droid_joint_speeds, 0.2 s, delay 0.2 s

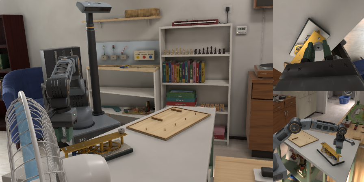R joints 28 41 60 0 80 -166, 563 -261 123, -1 1 -100, -67 -74 0, 26. Torso joints 360. Base. Camera 1493 -547 512, -81 53 -24, 56 83 -5

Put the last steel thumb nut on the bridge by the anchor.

[0.01, 0.04, 0.08, 0.00, -0.12, -0.01, 0.99, 0.000, 0.000, 0.000, 0.00]
